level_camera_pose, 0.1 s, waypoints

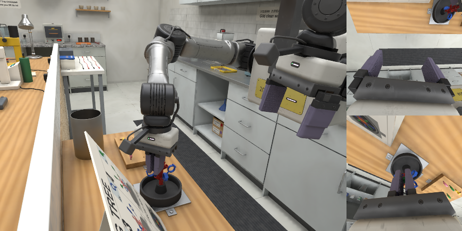R -31 340 510, -1 100 -3, -93 0 37, 8. L 203 147 384, -17 99 0, -24 -4 97, 94. Camera 1306, 1 37 93, 100 -4 0
R492585377499600497407500537008 L551537346483599500476496597094

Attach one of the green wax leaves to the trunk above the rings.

R492585377498600497407500536024 L551537346483599500477496597094
